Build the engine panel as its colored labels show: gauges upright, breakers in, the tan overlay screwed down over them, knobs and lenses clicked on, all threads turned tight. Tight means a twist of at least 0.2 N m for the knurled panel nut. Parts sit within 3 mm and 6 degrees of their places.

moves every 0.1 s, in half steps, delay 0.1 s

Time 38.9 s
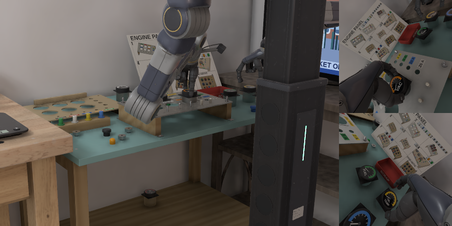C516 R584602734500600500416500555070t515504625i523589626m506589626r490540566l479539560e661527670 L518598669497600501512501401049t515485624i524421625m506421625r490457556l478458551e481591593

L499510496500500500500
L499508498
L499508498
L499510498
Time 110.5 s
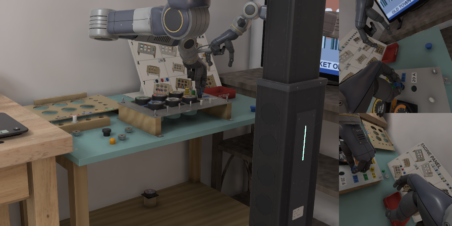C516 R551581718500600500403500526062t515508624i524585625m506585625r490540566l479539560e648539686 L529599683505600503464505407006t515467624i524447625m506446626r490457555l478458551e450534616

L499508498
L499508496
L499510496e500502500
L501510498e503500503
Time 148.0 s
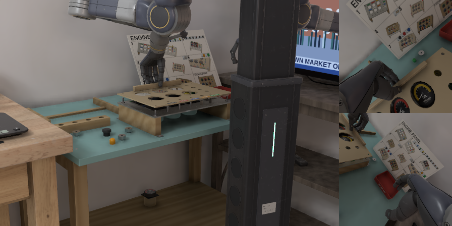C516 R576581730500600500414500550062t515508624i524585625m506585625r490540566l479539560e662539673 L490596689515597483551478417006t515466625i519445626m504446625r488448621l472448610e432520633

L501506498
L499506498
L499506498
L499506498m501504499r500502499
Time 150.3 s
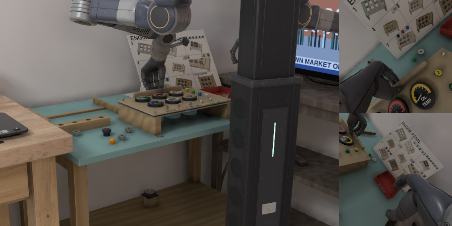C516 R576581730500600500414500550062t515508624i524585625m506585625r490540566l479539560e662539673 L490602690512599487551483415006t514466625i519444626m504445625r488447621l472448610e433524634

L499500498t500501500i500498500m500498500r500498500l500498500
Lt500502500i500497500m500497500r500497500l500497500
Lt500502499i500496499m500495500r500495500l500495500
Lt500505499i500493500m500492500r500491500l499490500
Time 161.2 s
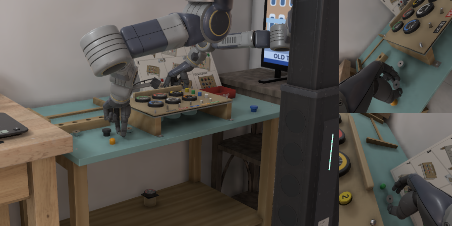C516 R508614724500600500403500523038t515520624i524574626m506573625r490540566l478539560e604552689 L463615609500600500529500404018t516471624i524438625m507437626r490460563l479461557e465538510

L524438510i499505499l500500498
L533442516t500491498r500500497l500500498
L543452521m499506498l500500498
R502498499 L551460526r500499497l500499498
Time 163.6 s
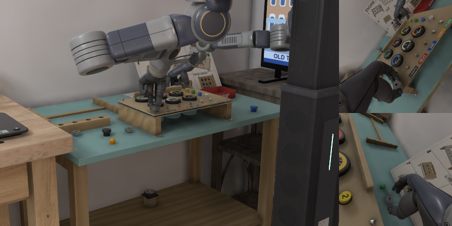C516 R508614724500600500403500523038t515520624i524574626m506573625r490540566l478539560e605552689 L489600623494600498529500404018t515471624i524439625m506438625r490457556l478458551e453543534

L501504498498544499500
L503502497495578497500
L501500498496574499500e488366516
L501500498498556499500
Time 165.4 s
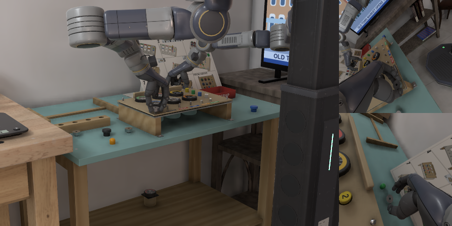C516 R508614724500600500403500523038t515520624i524574626m506573625r490540566l478539560e604552689 L489601623494600498421495438018t517471624i524439625m506438625r490457556l478458551e450529538

Lt500503500i500497500m500497500
Lt500504500i500496500m500496500
Lt499504500i500494500m500494500r500501502l500500502
Lt498502500i500495500r500502506l501502505
Li499496500r500501505l501503505
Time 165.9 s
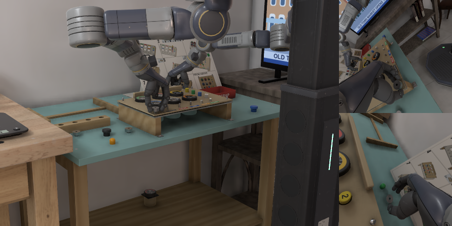C516 R508614724500600500403500523038t515520624i524574626m506573625r490540566l478539560e605552689 L489601623494600498421494439028t517476625i524434625m506433625r490457556l478458551e450529538

Lr500501503l501502505
Lr500502503l500500503
Lr500502503l500500502
Lr500501503l500500502
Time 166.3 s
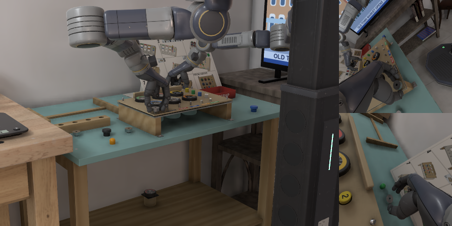C516 R508614724500600500403500523038t515520624i524574626m506573625r490540566l478539560e605552689 L489601623494600498421494439032t516477625i524430625m506430625r490459561l479461557e450529538

L501486498
L499472498501498502500t499503500i500497500m500497500
L486468502501490502500r500499501
L471472506502480499500m500497500r500499501l501500500
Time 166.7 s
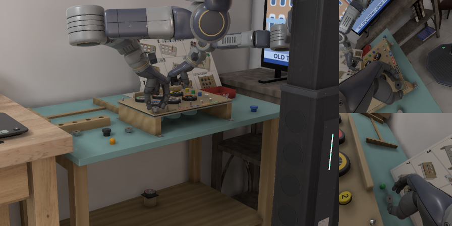C516 R508614724500600500403500523038t515520624i524574626m506573625r490540566l478539560e605552689 L489598623494600498422494438033t516477625i523429625m506430625r490461565l478461559e450527537

L458478507501470498500
L453484509501464498500e506484484
L455490508502464499500e505482482
L458494507502464499500e505484488
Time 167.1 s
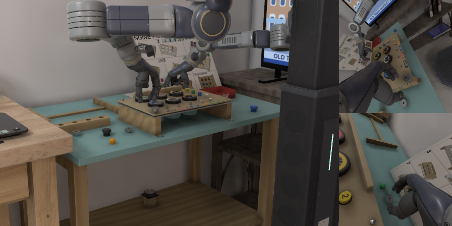C516 R508614724500600500403500523038t515520624i524574626m506573625r490540566l478539560e605552689 L480593624495600498436495423038t515480625i523427625m506427625r490460566l479461559e452524533

L460504507501464498500e504488491
L465516508502464499500
L472526505502464499500
L480532503502464499500
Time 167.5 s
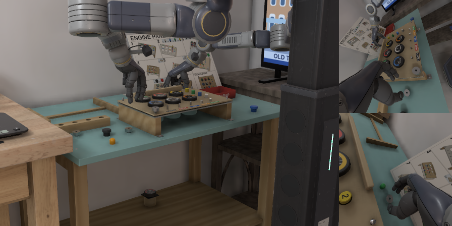C516 R508614724500600500403500523038t515520624i524574626m506573625r490540566l478539560e605552689 L471594626497600498460497408038t515480625i523427625m506427625r490460566l479461559e453521530

L486538502502462499500
L490542501502462499500
L494546500502464499500
L498548499502466499500
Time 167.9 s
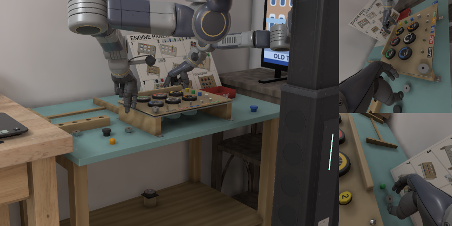C516 R508614724500600500403500523038t515520624i524574626m506573625r490540566l478539560e605552689 L467603627499600498488498401038t515480625i523427625m506427625r490460566l479461559e452519532

L500544500502470499500
L499536498502476499500
L499520498
L500506500500496500500
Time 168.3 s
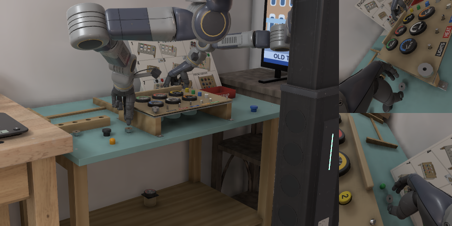C516 R508614724500600500403500523038t515520624i524574626m506573625r490540566l478539560e605552689 L466613627500600500510500401038t515480625i523427625m506427625r490460566l479461559e452529531

hold
hold
L504506499t500497500i500502500m500503500
L504514499t500494499i500501500m500502500
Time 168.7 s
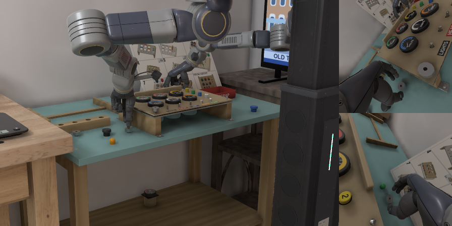C516 R508614724500600500403500523038t515520624i524574626m506573625r490540566l478539560e605552689 L466614627500600500512499401038t515480625i523427625m506427625r490460566l479461559e452531531

L502520499t500498500i500502500m500502500
L502520499
L502518499
L501514498t500496500i500503500m500504500
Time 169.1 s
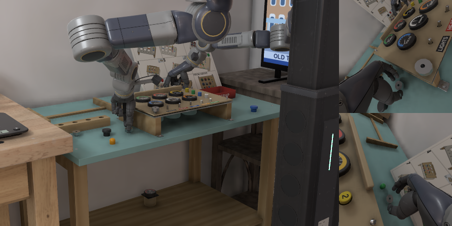C516 R508614724500600500403500523038t515520624i524574626m506573625r490540566l478539560e605552689 L467618628500600499512499401033t515477624i523429625m506429625r490460566l479461559e453535532

L501508498t500495500i500504500
Lt500495500i500504500m500505500
L502500499t500495500i500504500m500505500
L502500499t500495500i500504500m500505500
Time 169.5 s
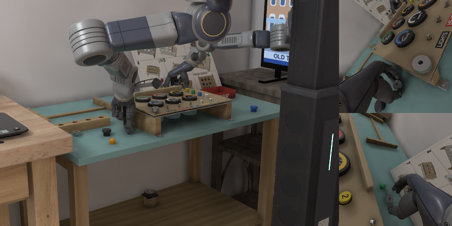C516 R508614724500600500403500523038t515520624i524574626m506573625r490540566l478539560e605552689 L467620627500600500512500401025t515473625i523433625m506433625r490460566l479461559e453537531

Lt500498500i500504500m500505500
Lt500501500i500504500m500499500
Li500505500
Lt500496499i500500499m500502499
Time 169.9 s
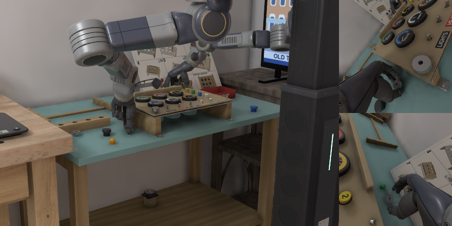C516 R508614724500600500403500523038t515520624i524574626m506573625r490540566l478539560e605552689 L467620627500600500512500401020t515472625i524437625m506436626r490460566l479461559e453537532

L501498498t501490498i500501499m500505499r500500499l500500499
L506488490r500500497l500500497e500488492
L507476479t501492498e502474485
L510470468t500492498i499503499m500505498r500500497e507470471
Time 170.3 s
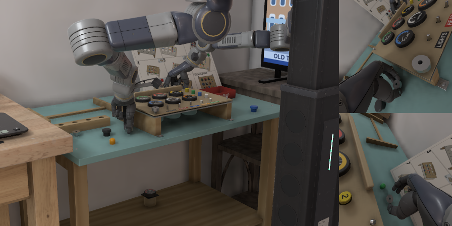C516 R508614724500600500403500523038t515520624i524574626m506573625r490540566l478539560e605552689 L467619627500600500512500401019t515470625i524437625m506436626r490460564l479461558e453536531

L512470461t500491498i499504499m500506498r500500497l501499498e510468468
L513466457l501499498e513460463
Re496502499 L511460458r500500497l501499498e517452462
L509444464r500499497l500500498e515434473
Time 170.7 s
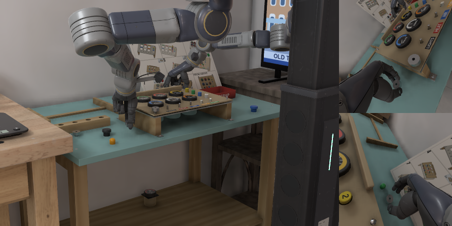C516 R508614724500600500403500523038t515520624i524574626m506573625r490540566l478539560e605552689 L469612619500600500512500401018t515470625i524437625m506436626r490460561l479460555e456529523

L510430476e514418482
L522434496500500500500r500499498l500500498e507436502
L536446517
L553458535t501489497i499504499m500506497r500499498l500499498
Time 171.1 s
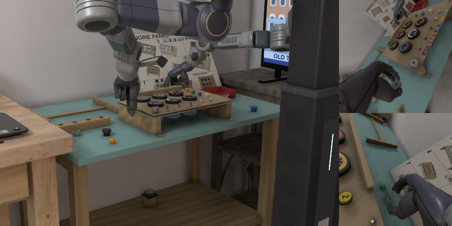C516 R508614724500600500403500523038t515520624i524574626m506573625r490540566l478539560e604552689 L472599614500600500512500401018t515470625i524437625m506436626r490459558l479460553e459514518

L570470549t501488497i499505499m500507497
L579480555r500499499e459540584
L584486556r499498499e460540602
L586490557t500491497i500503499m499505498e469544622
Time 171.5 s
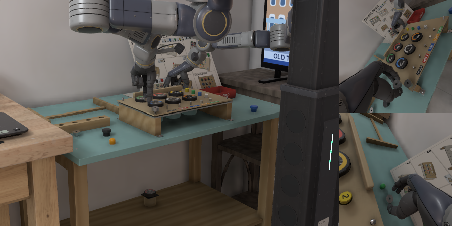C516 R508614724500600500403500523038t515520624i524574626m506573625r490540566l478539560e604552689 L486592624500600500512500401018t516470625i523437625m507436625r490458556l478459551e453519531

L586492557e478538632
L584492558e494530636
L584490558t500491498e509524639
L586492555e523520635
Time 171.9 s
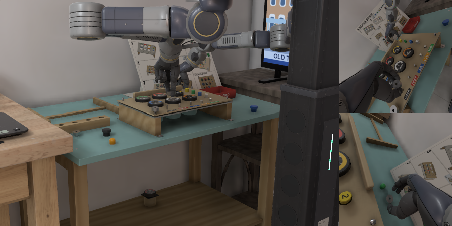C516 R508614724500600500403500523038t515520624i524574626m506573625r490540566l478539560e605552689 L502590635500600500512500401018t515470624i524437625m506436625r490457556l478459551e448527559

L586492555e536516629
L586492555e543510619
L586492555e553508610
L584492556e561502601
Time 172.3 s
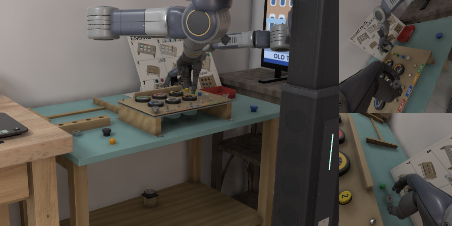C516 R508614725500600500403500523038t515520624i524574626m506573625r490540566l478539560e605552689 L523589650500600499512499401018t515470625i524437625m506436625r490457556l478459551e456530588

L584494556e567502592
L584498556e572508582
L581506552e571508570
L567522542
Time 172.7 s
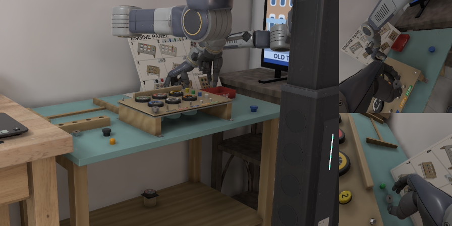C516 R508614725500600500403500523038t515520624i524574626m506573625r490540566l478539560e605552689 L539588661500600499512499401018t515470625i524437625m506436625r490457556l478459551e471531609

L548536530t499490497i499504499m500506498
L525538516t500488497m500507498
L509532504i499505499
L501518498m500508497
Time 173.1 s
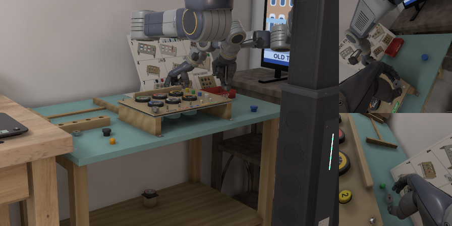C516 R509614725500600500403500523038t515520624i524574626m506573625r490540566l478539560e605552689 L553594670500600499512499401018t515470624i524437625m506436626r490457556l478459551e482536618

hold
hold
hold
hold
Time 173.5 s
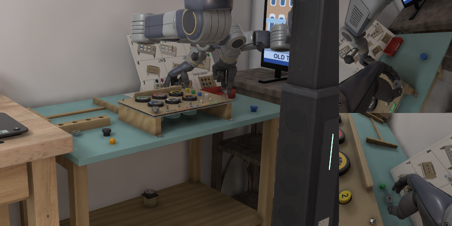C516 R508614725500600500403500523038t515520624i524574626m506573625r490540566l478539560e605552689 L553597670500600500512500401018t515470625i523438625m506437626r490457556l478459551e482537618

hold
hold
L499498496
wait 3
L499502498501500502500
L499506498501500504500
L501508498
